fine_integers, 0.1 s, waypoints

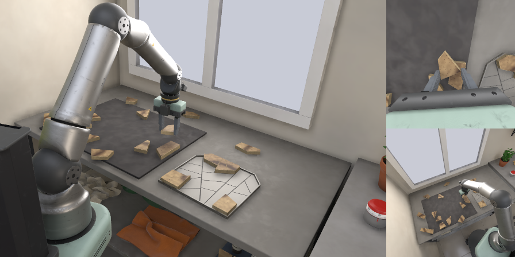R 550 -133 78, 0 0 -100, -22 -98 0, 50. Base. Camera -553 -440 685, 87 17 -46, 22 -97 6
54959,-13277,7802,-31188,3410,-15,5049,0,0,0

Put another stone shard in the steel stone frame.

53329,-15753,7821,-31252,3049,26,4062,12,38,6
